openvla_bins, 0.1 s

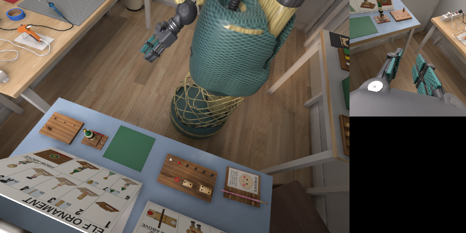R -122 -283 745, -73 56 40, -43 -82 37, 36. Base. Camera 734, 8 -45 -89

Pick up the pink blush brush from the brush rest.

128 128 128 128 128 128 82 128 128 136
